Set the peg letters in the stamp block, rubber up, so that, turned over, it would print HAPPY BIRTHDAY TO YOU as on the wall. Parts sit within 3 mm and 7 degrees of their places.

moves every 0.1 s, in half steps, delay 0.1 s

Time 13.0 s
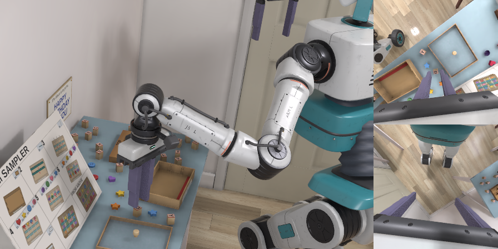C527 R583632687500600500420500441128e651576717 L494694524500600500442500419029e564652523

hold
L500500500
hold
L500502500
L500508500
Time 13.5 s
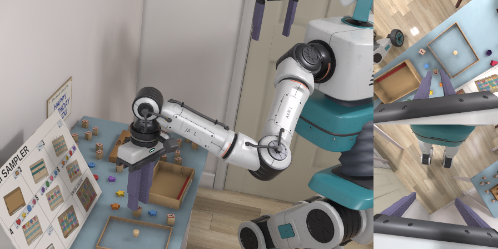C527 R583632687500600500420500441128e651576717 L493695525500600500441500419029e565653523

L500516500
L500520500e505500497
L500518500500500500471
L500510500
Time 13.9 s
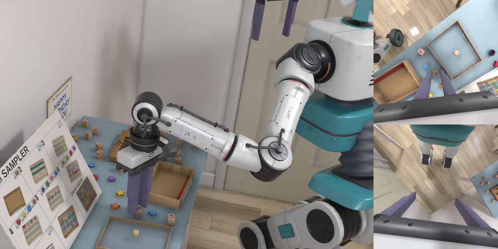C527 R583632687500600500420500441128e651576717 L494699525500600500441500419029e566653523

hold
hold
hold
hold
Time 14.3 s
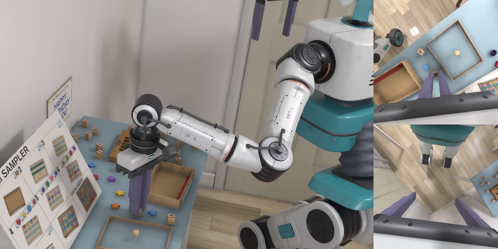C527 R583632687500600500420500441128e651576717 L493700525500600500441500419016e566653523

L500498500
L500490500
L501478502500498500500
L500458504500496500500
L497446512499490498500
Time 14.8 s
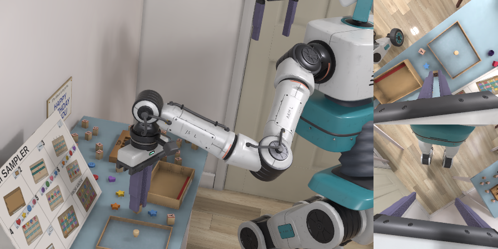C527 R583632687500600500420500441128e651576717 L493694525499600500443500418016e565652522

L495456536499470498500
L492474562500448500500e478494506
L490488585500428500500e476490505
L489496601502414499500e468496511
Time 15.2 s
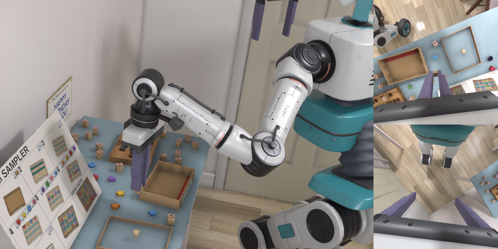C527 R583632687500600500420500441128e651576717 L492688538500600499477499403016e559650524

L488500608502406499500e460502519
L486500609502404499500e454502524
L486500609503406501500e451502528
L486500609503406501500e449500531
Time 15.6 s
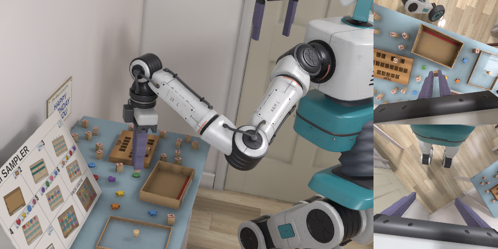C527 R583632687500600500420500441128e651576717 L489687562500600499546499411016e549650529

L487500611503406501500e446494535
L486500609503406501500e445482533
L485500598503414501500e448452521
L488500586503426501500e453434514
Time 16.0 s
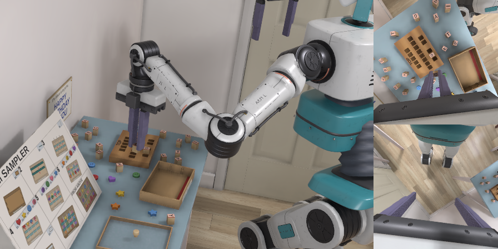C527 R583632687500600500420500441128e651576717 L486687587500600498595499468016e536644535

L494502561503448501500e469454510
L497504535504470500500
L498512514504486500500
L497520504
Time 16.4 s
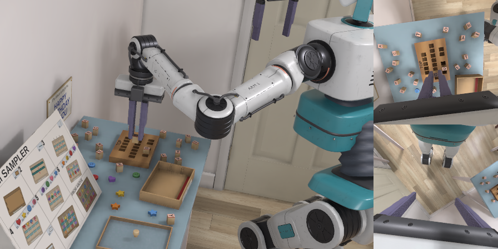C527 R583632687500600500420500441128e651576717 L485689594500600500599500488016e532637537

L500524500500500500500
L500520500
L500510500
hold
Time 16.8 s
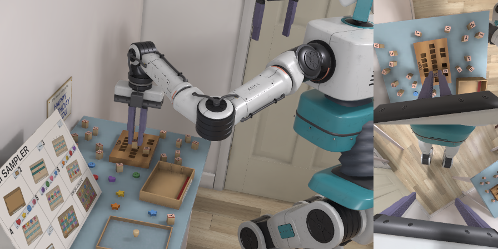C527 R583632687500600500420500441128e651576717 L485693594500600500599500488016e532638537

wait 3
L500504500
L498508501
L500512500
L500514500
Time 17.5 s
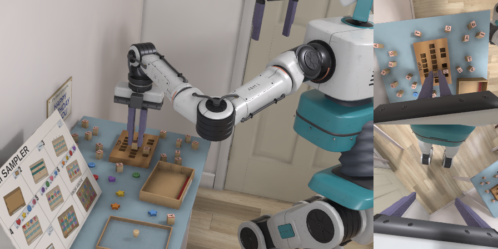C527 R583632687500600500420500441128e651576717 L485694594500600500599500488016e532638537

L500518500
L502520499
L503526496
L506534495
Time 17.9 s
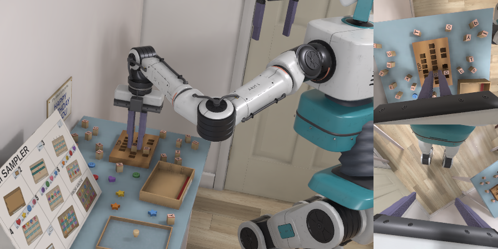C527 R583632687500600500420500441128e651576717 L485696594499600500599501488016e533639537

L506532495
hold
hold
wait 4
L503514496
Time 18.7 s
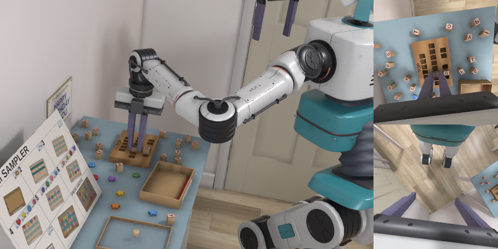C527 R583632687500600500420500441128e651576717 L485697594499600501599502487016e533640536

L502504499498498496510
L502502499498498496507
L502502499499500498500
L500500500
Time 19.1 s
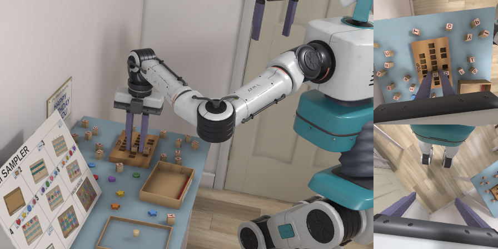C527 R583632687500600500420500441128e651576717 L485697594500600500599500488023e533639537

L500498500
L500490500
L500478500500502500500
L493468495500508500500
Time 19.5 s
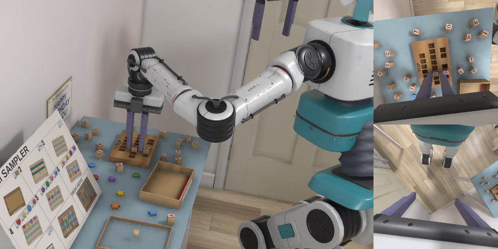C527 R583632687500600500420500441128e651576717 L485695594500600500599500487023e533639537

L483462484497518499511
L464474466493540499500e487472504
L444490449488560499500
L431500435485576496500
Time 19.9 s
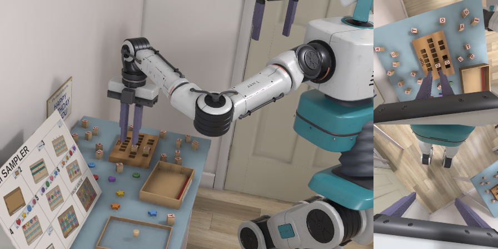C527 R583632687500600500420500441128e651576717 L476689585500600494588497453031e530634538

L423500428483588493500
L420500425484592490500
L420500425483590488500
L425500427482584486500
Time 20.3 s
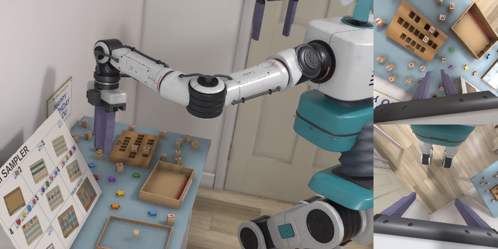C527 R583632687500600500420500441128e651576717 L460689570501599483545484412034e524624543

L431498435484576485500
L449498454490556489500
L469502473493534495500
L485514487496516497500
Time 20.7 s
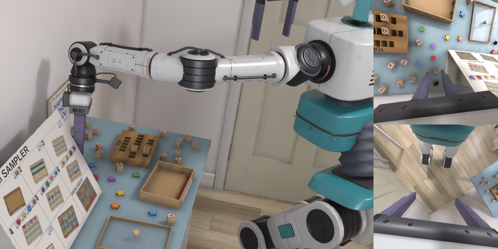C527 R583632687500600500420500441128e651576717 L449689560501597475503475403034e519615551

L496524495
L499524498
L498518501
L498510501
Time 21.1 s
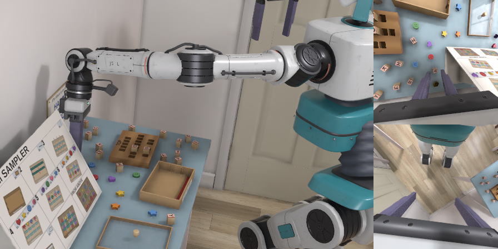C527 R583632687500600500420500441128e651576717 L448694559501597474501474403034e518614553

hold
hold
L501510497
L502520495
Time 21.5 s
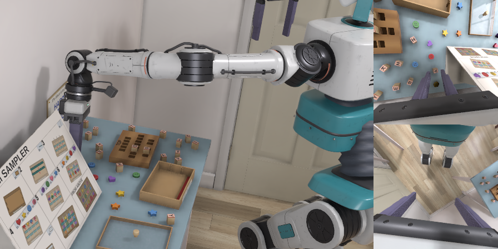C527 R583632687500600500420500441128e651576717 L448695559501597474501474403034e518614553

L501524493
L499522494501500502466
L499514498
hold
